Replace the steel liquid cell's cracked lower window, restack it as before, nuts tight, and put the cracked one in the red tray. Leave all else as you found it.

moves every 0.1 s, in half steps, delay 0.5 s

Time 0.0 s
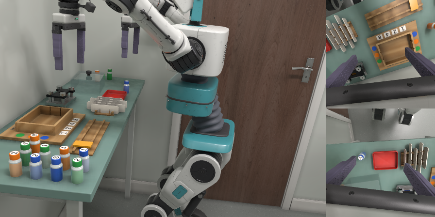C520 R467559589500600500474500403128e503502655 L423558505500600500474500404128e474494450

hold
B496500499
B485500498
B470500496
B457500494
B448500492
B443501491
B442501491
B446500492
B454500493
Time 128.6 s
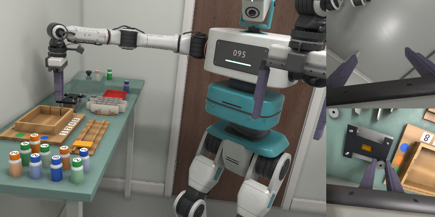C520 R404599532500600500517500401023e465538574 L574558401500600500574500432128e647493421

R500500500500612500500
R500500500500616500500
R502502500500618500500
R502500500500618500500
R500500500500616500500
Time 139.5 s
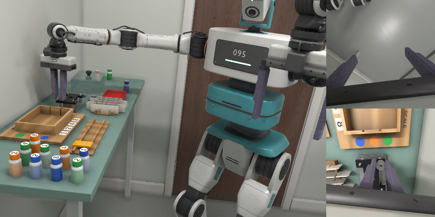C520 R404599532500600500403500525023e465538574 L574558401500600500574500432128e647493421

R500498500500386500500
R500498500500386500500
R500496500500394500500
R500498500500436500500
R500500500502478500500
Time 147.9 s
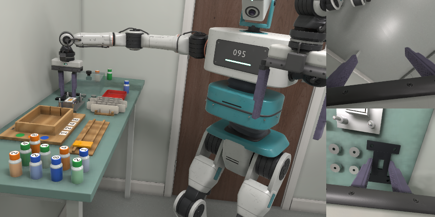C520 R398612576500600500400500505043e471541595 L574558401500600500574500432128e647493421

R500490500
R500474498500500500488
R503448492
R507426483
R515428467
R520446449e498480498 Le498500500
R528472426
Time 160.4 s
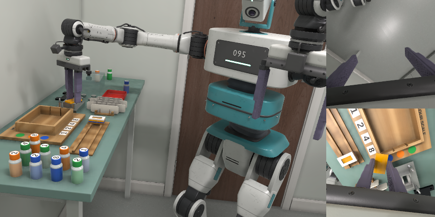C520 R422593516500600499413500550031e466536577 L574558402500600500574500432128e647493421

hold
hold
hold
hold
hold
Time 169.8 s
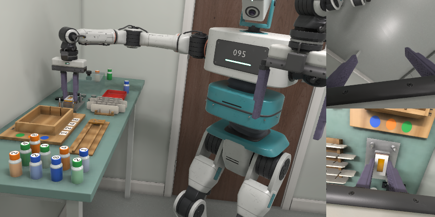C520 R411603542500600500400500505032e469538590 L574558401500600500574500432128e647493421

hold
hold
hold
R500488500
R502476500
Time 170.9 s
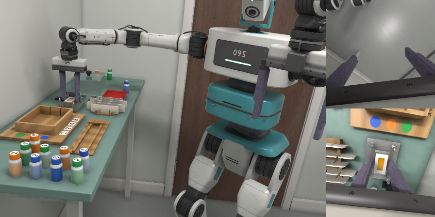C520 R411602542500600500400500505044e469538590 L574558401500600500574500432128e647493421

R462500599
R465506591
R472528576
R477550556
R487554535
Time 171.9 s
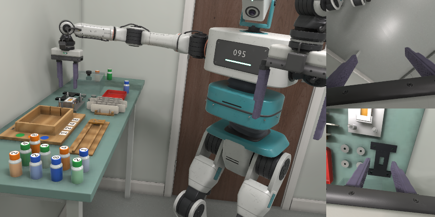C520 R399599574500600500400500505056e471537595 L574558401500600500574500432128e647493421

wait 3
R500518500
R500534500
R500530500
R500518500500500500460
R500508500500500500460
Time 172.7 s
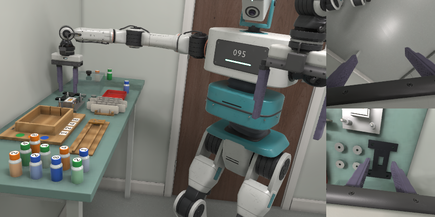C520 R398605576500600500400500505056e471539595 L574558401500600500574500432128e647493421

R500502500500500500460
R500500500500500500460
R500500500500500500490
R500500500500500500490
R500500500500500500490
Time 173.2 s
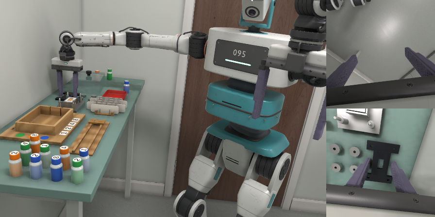C520 R398611576500600500400500505056e471540595 L574558401500600500574500432128e647493421

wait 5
R500484500
R500468500
R500458500
R500454498
R502436494
R505420486
R510420471
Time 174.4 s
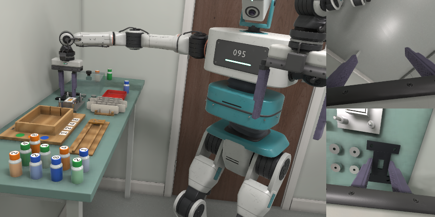C520 R398610576500600500400500505043e471540595 L574558401500600500574500432128e647493421

R518432453
R525460434
R533486418
R535498411e499496490
R535506411
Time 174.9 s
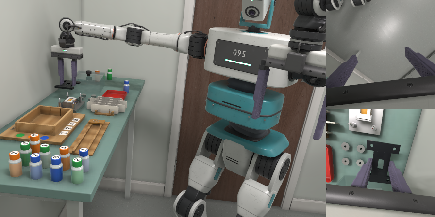C520 R399597576500600500400500506043e471536595 L574558402500600500574500432128e647493421

R530524422
R523546442
R513550467
R505540486
R502522496
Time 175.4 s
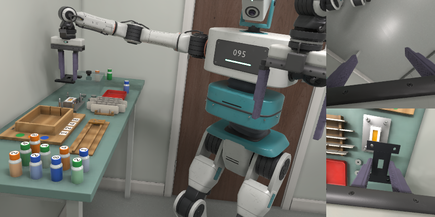C520 R406585556500600501400500505043e470533592 L574558401500600500574500432128e647493421

hold
R500500502
hold
hold
hold
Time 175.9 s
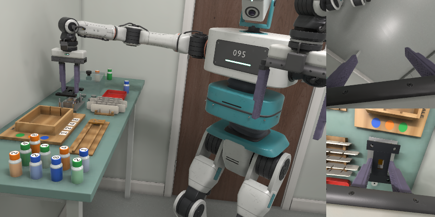C520 R411594542500600500400500505043e469536589 L574558401500600500574500432128e647493421

hold
R500514500
R500528500
R500524500
R500514500
R500508500
R500506500
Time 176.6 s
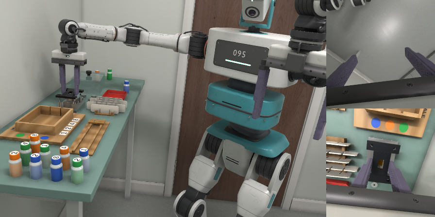C520 R411596542500600500400500505043e469537590 L574558401500600500574500432128e647493421

hold
hold
R502502500500500500513
hold
hold
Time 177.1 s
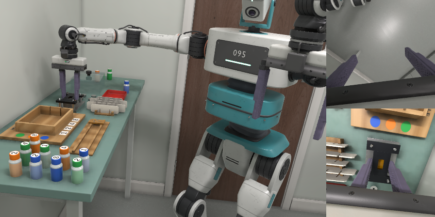C520 R411601542500600500400500505043e469538590 L574558401500600500574500432128e647493421

hold
hold
hold
hold
hold
R498480500
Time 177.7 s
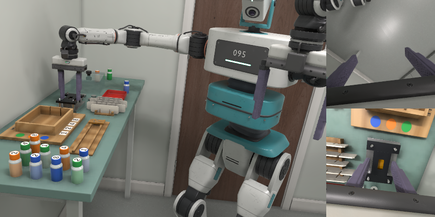C520 R411602542500600500400500505056e469538590 L574558401500600500574500432128e647493421

R500462504500498500478
R502460526500490500500
R506470557500480500500
R507482589500466500500
R509492609500454500500
R511498609500448500500
R512506601500446498500
R507528583500446498500
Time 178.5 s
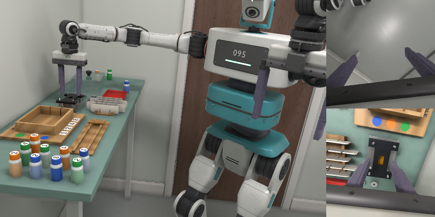C520 R411597543500600500400500504056e470537592 L574558401500600500574500432128e647493421

R505550563500450500500
R505554537502460500500
R501544516502474500500
R500526504500488500500
hold
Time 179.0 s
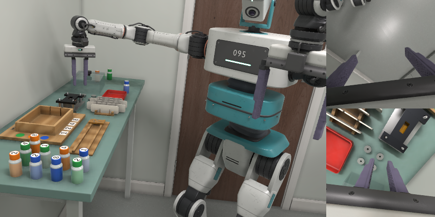C520 R414594572500600500408500460034e479536609 L574558402500600500574500432128e647493421

hold
hold
hold
hold
hold
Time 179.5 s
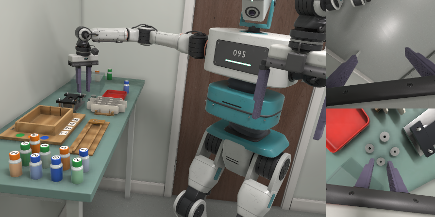C520 R415605581500600500425500433034e483537614 L574558401500600500574500432128e647493421

R500516500
R500532498
R500530498
R500518500500500500466
hold
R500502500
hold
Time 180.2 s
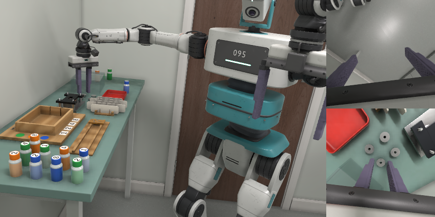C520 R415607581500600500425500434034e483537614 L574558401500600500574500432128e647493421

hold
hold
hold
hold
R500482500
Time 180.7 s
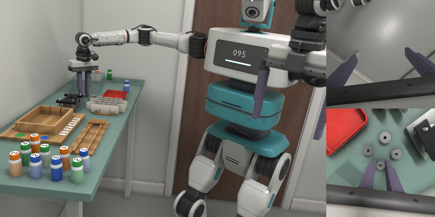C520 R415611581500600500425500433023e483537614 L574558401500600500574500432128e647493421

R498458498500498500500
R497434490500486500500
R492422477500468500500
R484436455502444500500
R475460434502426500500
R467484413500418500500e456492428 Le502500500
R464500403500420500500
R470506421500438500500
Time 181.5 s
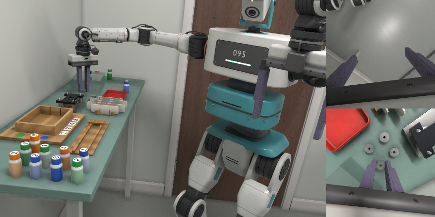C520 R415605581500600500427500432023e483537614 L574558402500600500574500432128e647493421

R482512448500460500500
R492508477500480502500
R496502494
hold
R500500500
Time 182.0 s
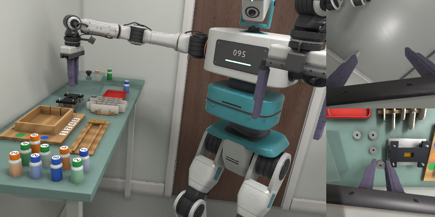C520 R407593561500600500488500401023e472536597 L574558401500600500574500432128e647493421

hold
hold
hold
R500508502
R500516502
R500516500
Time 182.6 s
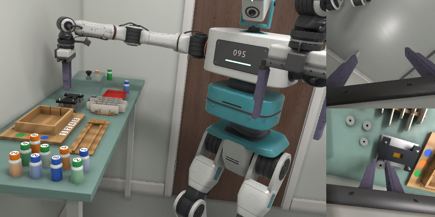C520 R405594554500600500507500400023e470536591 L574558401500600500574500432128e647493421

R500510500
R500508500
R500508500
hold
hold
R500500500500548500500
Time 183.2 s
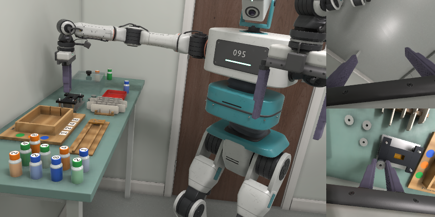C520 R405597554500600500506500400023e470537591 L574558401500600500574500432128e647493421

R500502500500596500500
R500502500500612500500
R500500500500612500500
R500500500500614500500
R500502500500614500500
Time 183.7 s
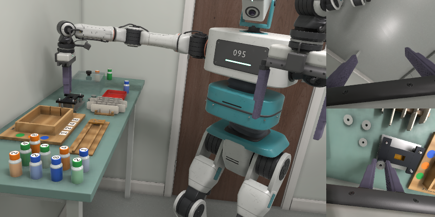C520 R405598554500600500506500400023e470537591 L574558401500600500574500432128e647493421

R500502500500612500500
R500502500500614500500e500496502
R500502500502614500500 Le500504496
R500500500502614500500
R500500500500614500500
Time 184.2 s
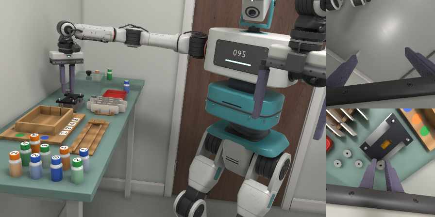C520 R405598554500600500413500451023e470538591 L574558401500600500574500432128e647493421

R500502500500612500500
R500502500500612500500
R500502500500614500500e500496504
R500502500500614500500
R500502500500614500500
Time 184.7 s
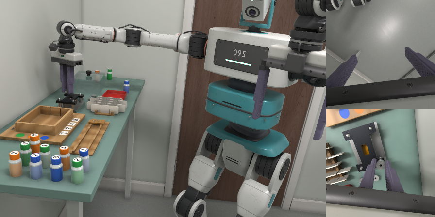C520 R405598554500600500416500555023e470538591 L574558401500600500574500432128e647493421

R500502500502614500500
R500500500502614500500
R500500500500614500500
R500502500500614500500
R500502500502612500500
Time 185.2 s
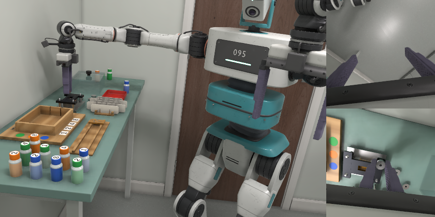C520 R405598554500600499510501600023e470537592 L574558401500600500574500432128e647493421

R500502500500612500500
R500502500500614500500e498496500
R500502500500608498510
R500502500500566500500
R500500500500522500500
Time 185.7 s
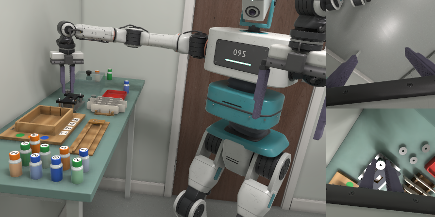C520 R405598554500600500593500537023e470538592 L574558401500600500574500432128e647493421

hold
R500500500500490500500
R500500500500450500500
R500500500500406500500
R500500500500386500500
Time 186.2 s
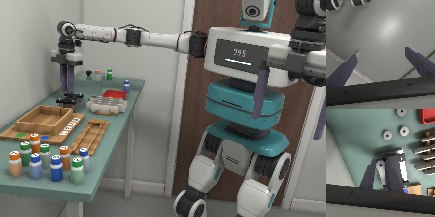C520 R405599554500600500590500456027e470538592 L574558401500600500574500432128e647493421

R500500500500384500500
R500500500500384500500
R500500500500384500500
R500500500500384500500
R500500500500382500500e500494500 Le500500502
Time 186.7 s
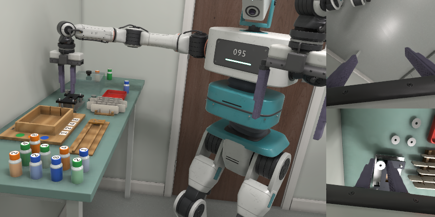C520 R405599554500600500600500503033e470538592 L574558401500600500574500432128e647493421

R500500500500382500500
R500500500500384500500
R500500500500384500500
R500500500500384500500
R500500502500384500500
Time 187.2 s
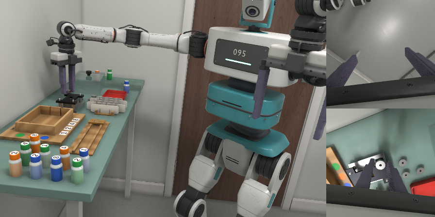C520 R405599554500600500551500586033e470538591 L574558401500600500574500432128e647493421

R500500502500384500500
R500500500500384498500
R500500500500384498500
R500500498498382500500
R500500500498382500500e500492502 Le500502500
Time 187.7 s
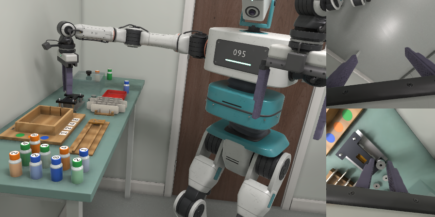C520 R405599554500600500436500577033e470538592 L574558401500600500574500432128e647493421

R500500500500384500500
R498500500500384500500
R500500500500384500500
R500500500500386500500
R500500500500400500500
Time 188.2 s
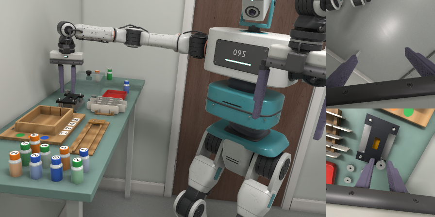C520 R405599554500600500403500475033e470538592 L574558401500600500574500432128e647493421

R500500500500422500467
R500500500500454500500
R500500500500482500500
hold
hold
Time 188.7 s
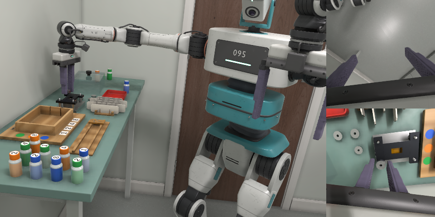C520 R405599554500600500478500403033e470537592 L574558401500600500574500432128e647493421

hold
hold
R500500500502550500500
R500500500502598500500
R500500500500612500500
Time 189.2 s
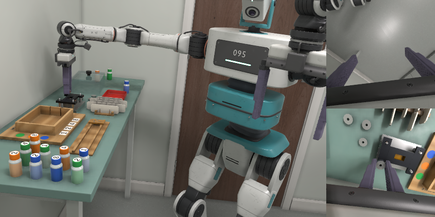C520 R405599554500600500507500400023e470537592 L574558401500600500574500432128e647493421

R500500500500612500500
R500500500500612500500
R500500500500614500500e498496500
R500500500500614500500
R500500500500614500500
R500500500500614500500
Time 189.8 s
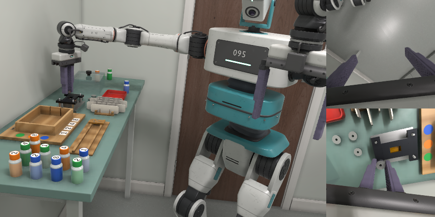C520 R405599554500600500451500413023e470538592 L574558401500600500574500432128e647493421

R500500500500614500500
R500500500500614500500
R500500500500614500500
R500500500500614500500
R500500500500612500500e500494498 Le500500502
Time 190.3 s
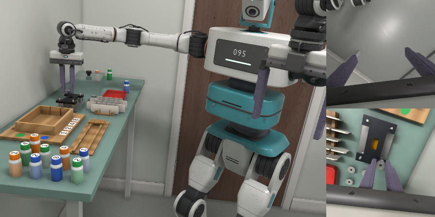C520 R405599554500600500400500503023e470537592 L574558401500600500574500432128e647493421

R500500500500612500500
R500500500500614500500
R500500500500614500500
R500500500500614500500
R500500500500614500500
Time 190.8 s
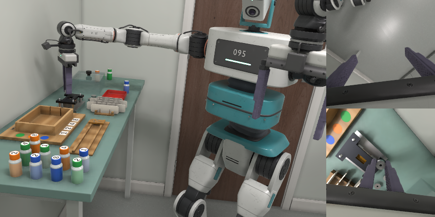C520 R405599554500600500457500590023e470538592 L574558401500600500574500432128e647493421

R500500500500614500500
R500500500500614500500
R500500500500614500500
R500500500500614500500e498496500
R500500500500604500510
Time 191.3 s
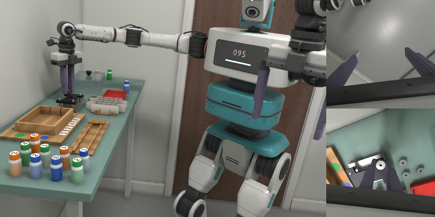C520 R405599554500600500551500586023e470538592 L574558401500600500574500432128e647493421

R500500500500564500500
R500500500500522500500
hold
hold
hold
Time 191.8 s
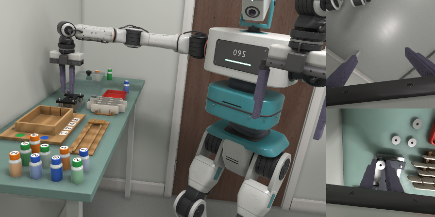C520 R405599554500600500600500494023e470538592 L574558401500600500574500432128e647493421

R500500500500492500500
R500500500500450500500
R500500500500406500500
R500500500500388500500
R500500500500384500500
